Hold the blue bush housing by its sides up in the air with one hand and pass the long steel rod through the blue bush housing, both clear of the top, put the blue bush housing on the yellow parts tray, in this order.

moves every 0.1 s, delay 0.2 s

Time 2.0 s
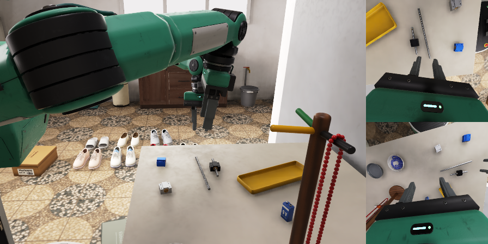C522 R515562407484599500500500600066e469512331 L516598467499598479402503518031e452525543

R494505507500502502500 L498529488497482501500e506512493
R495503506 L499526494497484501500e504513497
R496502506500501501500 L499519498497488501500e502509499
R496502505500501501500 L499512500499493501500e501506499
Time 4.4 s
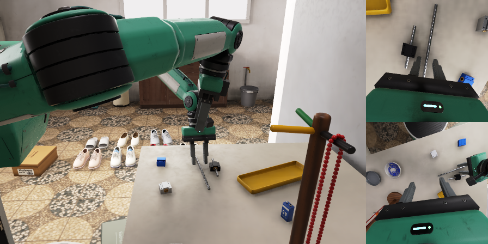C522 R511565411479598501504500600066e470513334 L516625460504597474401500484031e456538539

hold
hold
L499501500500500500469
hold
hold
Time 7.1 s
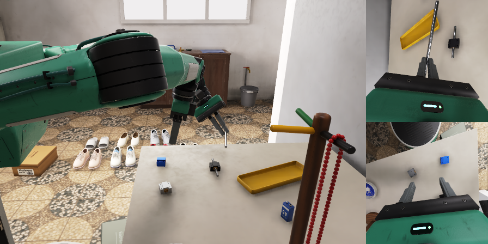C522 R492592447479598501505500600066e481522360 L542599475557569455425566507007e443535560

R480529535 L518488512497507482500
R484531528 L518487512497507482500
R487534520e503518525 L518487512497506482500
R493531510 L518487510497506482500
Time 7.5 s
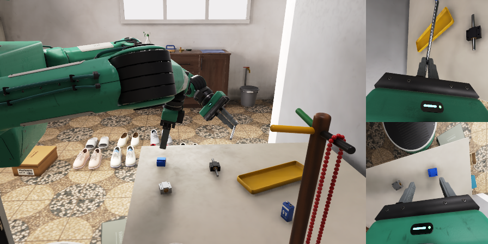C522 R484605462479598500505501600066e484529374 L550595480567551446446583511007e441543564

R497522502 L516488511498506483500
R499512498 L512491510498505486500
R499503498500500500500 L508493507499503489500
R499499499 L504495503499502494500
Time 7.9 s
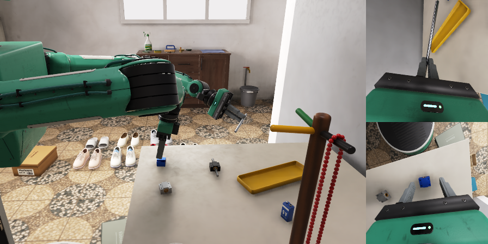C522 R482617466479598501505500600066e484534378 L558590485572532438469594512007e437566565

hold
L499498498500500499500
hold
hold
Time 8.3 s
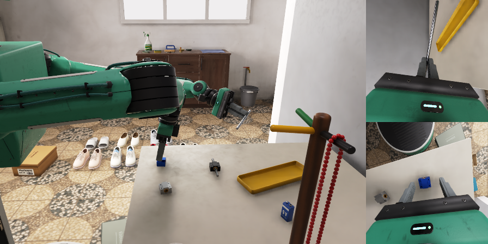C522 R482617466479598500505501600066e484534378 L560589487572525436476596511007e436572563

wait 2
L498498498
R500500498 L498498497
hold
R499499498
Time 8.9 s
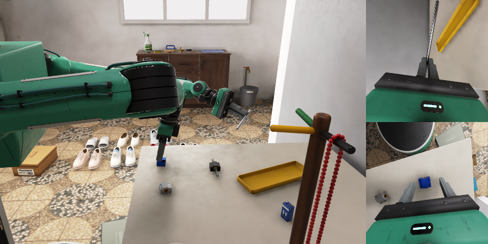C522 R482617466479598501505501600066e484534378 L560589486572525436476597511007e436572563

hold
hold
R504505495
R507512492
R505517493501500500500
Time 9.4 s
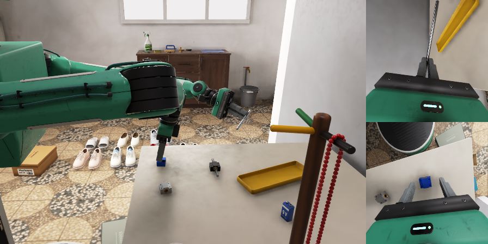C522 R482617466479598501505500600066e484534377 L560589486572525436476597511007e436572563

R501517497
R499510499
hold
hold
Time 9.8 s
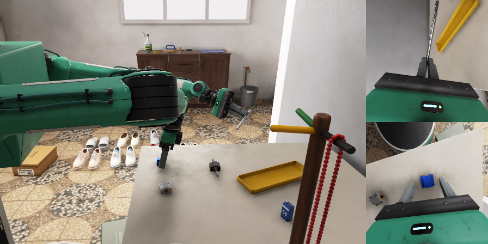C522 R484625464479598501505500600066e485539377 L560589486572525436476597511007e436572563

hold
R500500499500500500460
R500500499500500500460
R499500499500500500460
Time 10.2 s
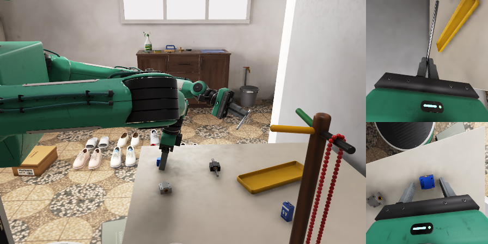C522 R484625464479598501505500600065e485539377 L560589486572525436476597511007e436572563

R499500500500500500460
R499499500500500500490
R499499499501500500490
R499497499501500500490 L499498498
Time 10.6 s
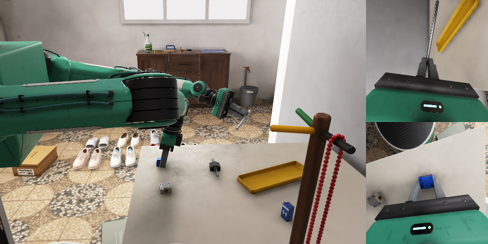C522 R484625464479598501505500600033e485539377 L560589486572525436476597511007e436572563

R499487499
R500475499500501500500
R505469497500506500500
R511471495500512500500
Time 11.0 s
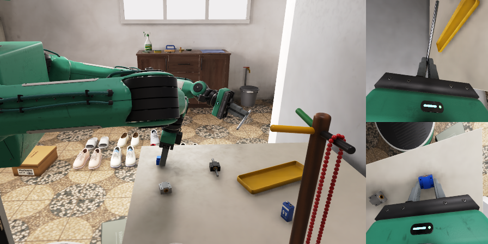C522 R484620464479598501505500600033e485536376 L560589486572525436476597511007e437572563

R515479494500516500500e498486490
R517487494500518500500e499492493 L499499499
R518490493499520500500e499495491
R518491493500519500500e499496491
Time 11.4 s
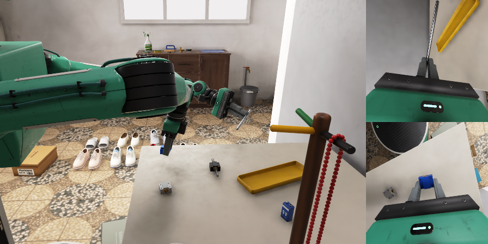C522 R490611462480598506527500596033e484530371 L560589486572525436476597511007e436572563

R517491493500519500500
R517491493500519500500
R518491493500520499500
R518491493500519499500
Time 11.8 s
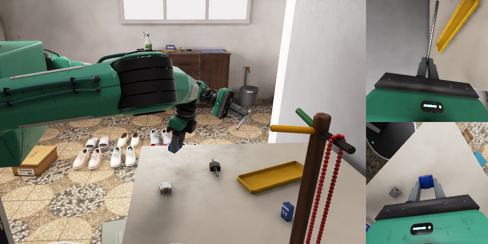C522 R498607459482598511553500585033e483528367 L560589486572525436476597511007e436572563

R517491493500519500500
R517491493500519500500
R518491493500519500500
R518491493500519500500
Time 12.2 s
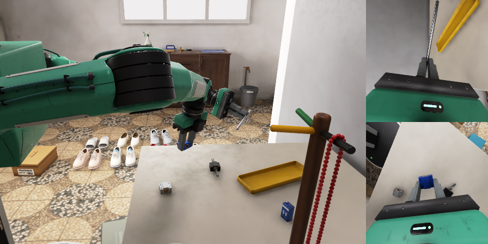C522 R506604456486598516575500566033e482526363 L560589486572525436476597511007e436572563

R518491492500520500500
R518490492500520499500e498492497
R518490492500519499500e498492499
R517491493500519500500e499494501
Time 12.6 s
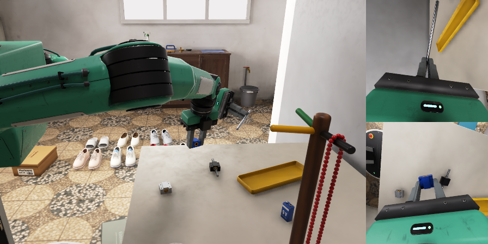C522 R514601453491598519591500542033e482523361 L560589486572525436476597511007e436572563

R518491493500519500500
R518491493500519500500
R517491492500519500500
R518491492500519500500
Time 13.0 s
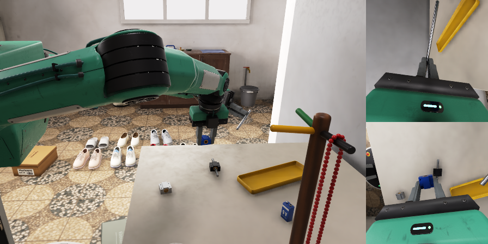C522 R522597451497598521599500515033e481519360 L560589486572525436476597511007e436572563

R518491492500519499500
R518491493500519499500
R518490493500519500500
R517491492500519500500
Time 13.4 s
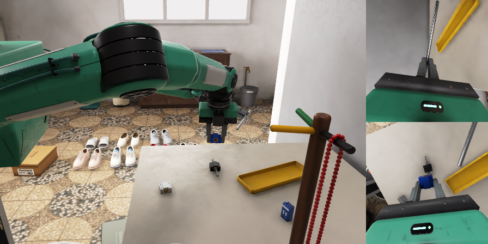C522 R530594447503598521599500487033e480517360 L560589486572525436476597511007e436572563

R518491493500519500500
R518491497500518499500
R515494506500512499500
R511497514
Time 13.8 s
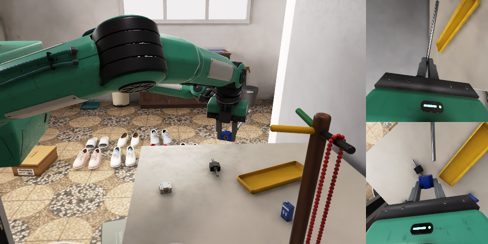C522 R538590445508598519592500460033e479515361 L560589486572525436476597511007e436572563

R505499512
R502499505500500500500
Re501501507
hold
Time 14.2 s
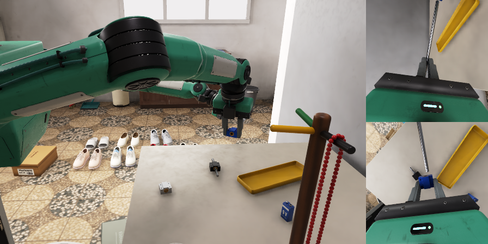C522 R542590449509598519590500456033e480516367 L560589486572525436476597511007e436572563

hold
hold
hold
L497499499500501500500
L496500499
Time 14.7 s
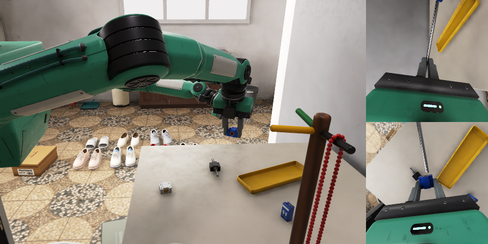C522 R542590449509598519590500456033e480515367 L560589486572525436476597511007e436572563

L496500499500501500500
L496500499500501500500
R499499500 L496499498500501500500
L497499496
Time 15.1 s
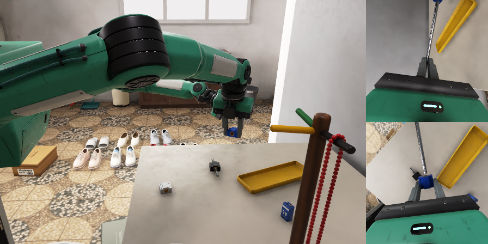C522 R542590449509598519590500456033e480515367 L559589486571525435476596512007e436573564

L497498496
L497498496
L497498496
L497498496
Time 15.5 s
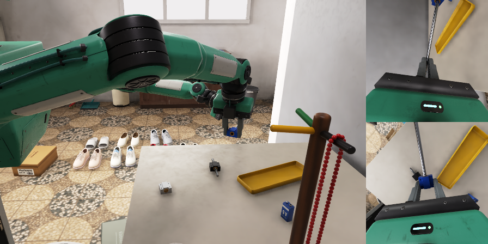C522 R542590450509598519590500456033e480515368 L558590485571525434476596512007e436573564

L497498496
L497499496
hold
hold
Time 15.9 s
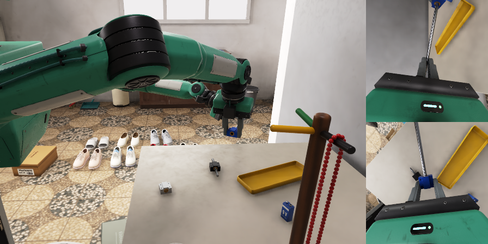C522 R542590450509598519590500456033e480515368 L557590483571525434476596512007e436572564

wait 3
L498498499
hold
hold
L495498494
L492498487
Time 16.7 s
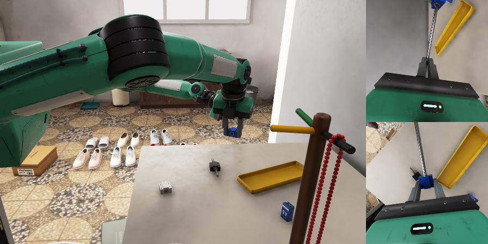C522 R542590450509598519590500456033e480515368 L557590483571525434476596512007e436572564

L490498482
L488498479500501500500e507484498
L486498474e510472497
L484497469
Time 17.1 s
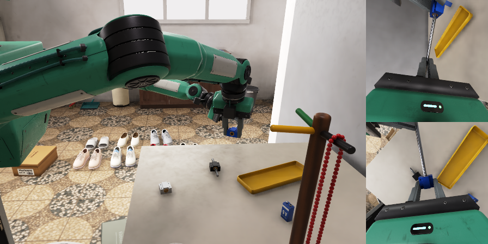C522 R542590450509598519590500456033e480515367 L554590477571525434476597511007e437566564

L483497468501501500500
Re501503503 L484498472501501500500e518443480
L485499474e514464480
L485500476
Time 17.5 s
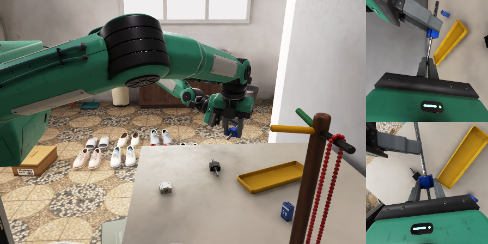C522 R542590449509598519590500456033e480515367 L549589466571525434477597512007e444540559

L489499484
hold
hold
hold
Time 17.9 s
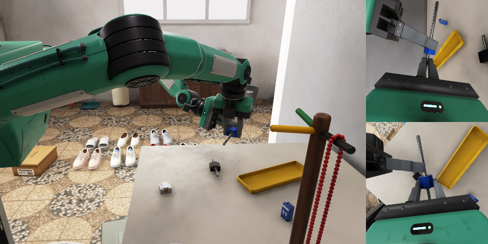C522 R541590450509598519590500457033e480515368 L545589460571525434477597512007e447532554

L497499499500500500529
hold
hold
hold
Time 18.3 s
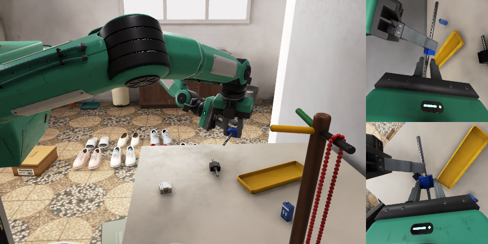C522 R542590449509598519590500456033e480515368 L545589460571525435476596512036e447531554

R501498499 L498499501
R509498495 L492497505
R518499490500501500500 L486494510
R525502488500506500500 L481491517
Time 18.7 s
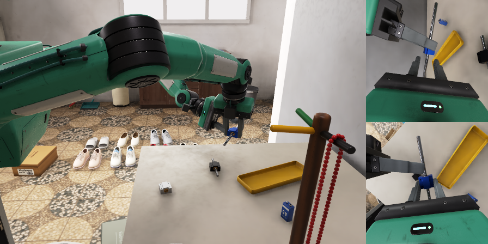C522 R543590449509598519590500456033e480516368 L544589461571525434476596512036e446531555

R529505488500511500500 L478491519
R526509491500515499500 L480493516
R522510493500517499500 L486495511
R520511494500519499500 L493496505
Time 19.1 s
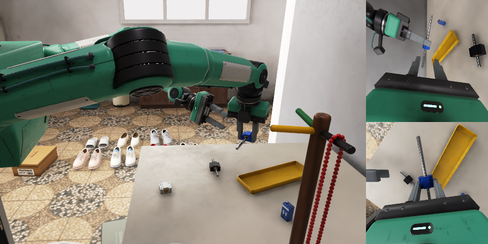C522 R555592444511598517583501444033e482521371 L536586468571525435476596512036e440527563

R520510495500519500500
R520511495500519500500
R520511494500519499500
R519511495500519499500 L498499499
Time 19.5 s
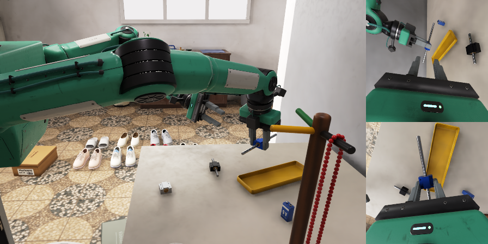C522 R564598442515598514564501423033e483526378 L534586469571525434476596512036e438527564

R517513495500518500500
R514522495500514500500
R509530497499510499500
R503528498
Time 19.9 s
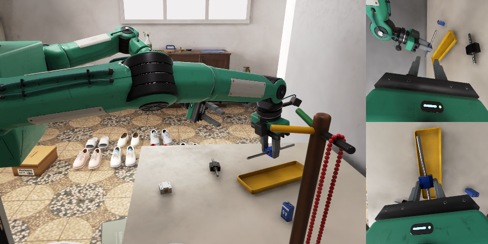C522 R572605440518598509543501410033e484534386 L534586469571525434476596512036e438527564

R500519499
R498509499
hold
R498498499
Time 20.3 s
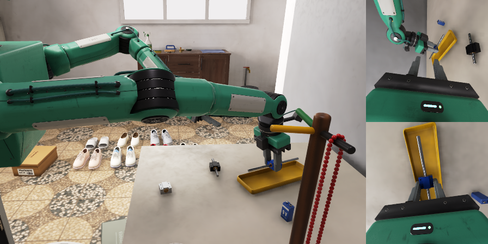C522 R573614440519598508539500408033e484540389 L534586469571525434476596512036e438527564

hold
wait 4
R497498499
hold
hold
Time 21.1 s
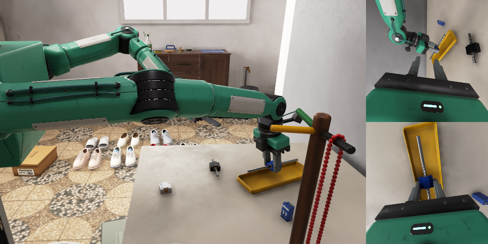C522 R573614440519598508539500408033e484540388 L534586469571525434476596512036e438527564

R498499499
R499505499501500500500
R500512500
R501518500
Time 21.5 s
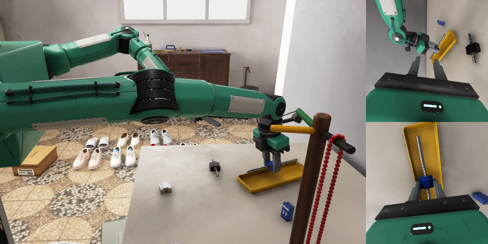C522 R573615440519598508539500408033e484541388 L534586469571525434476596512036e438527564

R500519500
R499516499
R498511499
R498505498
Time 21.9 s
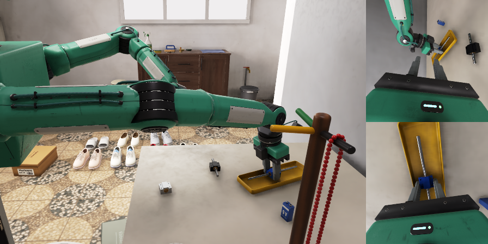C522 R574623440519598508539500408033e484547391 L534586469571525434476596512036e438527564

R497505498
hold
hold
R497503498500501501510
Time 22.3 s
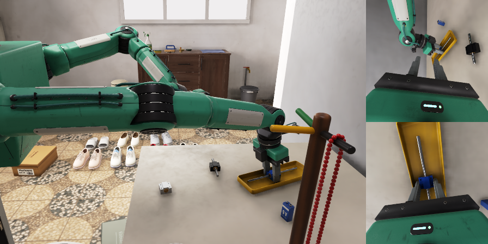C522 R574623440520598508539500408033e484548391 L534586470571525434476596512036e438527564

R497501498
R497500498500500501500
R497497499
R497486499
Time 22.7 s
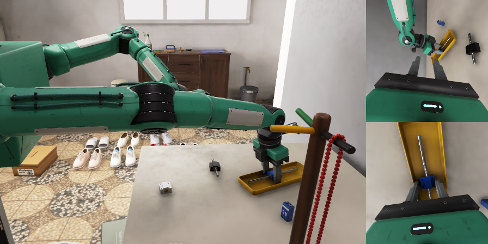C522 R574623440519598508539500408043e484547391 L534586469571525434476596512036e438527564

R497472499
R496457498
R494451497e498468493
R494457497e497473495 L499499499
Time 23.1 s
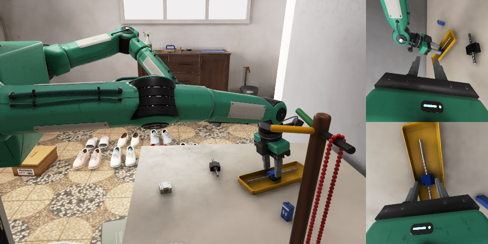C522 R574613440519598508539500408043e484540388 L534586469571525434476596512036e438527564

R495468497
R497484498
hold
hold
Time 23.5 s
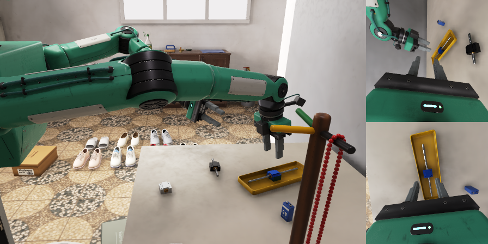C522 R572600439519598508539500408043e483530385 L534586469571525434476596512036e438527564

hold
hold
hold
hold
